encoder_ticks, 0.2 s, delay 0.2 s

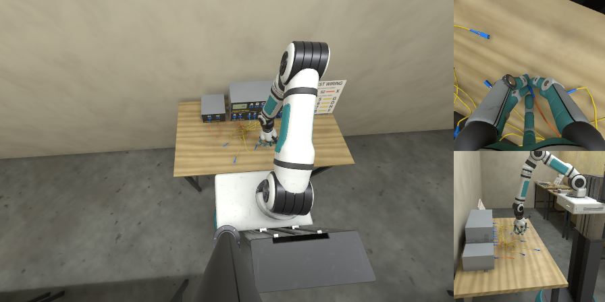R joints 9 52 115 -41 26 -28, 442 -133 54, -17 -26 -95, 50 81 -31, 29, tips 0 -14 149, 9 0 147, 16 22 141, -16 22 141, -9 0 146. Torso joints 867. Base. Camera 3 182 950, 41 -3 -91, -8 -100 0
2152,2640,3362,1576,2339,1732,29,0,-14,149,9,0,147,16,22,141,-16,22,141,-9,0,146,867,0,0,2048

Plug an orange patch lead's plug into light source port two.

2132,2630,3372,1554,2338,1746,14,0,-6,144,-3,-2,140,16,22,141,-16,22,141,3,-2,139,867,0,0,2048
